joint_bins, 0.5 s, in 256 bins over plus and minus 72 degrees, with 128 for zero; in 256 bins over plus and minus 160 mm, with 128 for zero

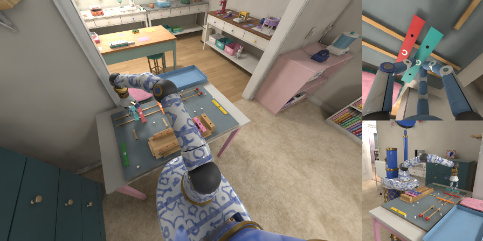R joints 5 62 46 59 -42 73 -55, 647 162 80, 0 1 -100, 1 100 1, 10, tips 0 -24 147, 7 5 146, -5 4 147. Torso joints 463. Base. Camera 6 118 719, 53 -27 -80, -46 -89 0

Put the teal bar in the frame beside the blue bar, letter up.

164 99 138 191 130 104 134 10 128 132 126 124 125 125 132 125 124 129 128 128 128
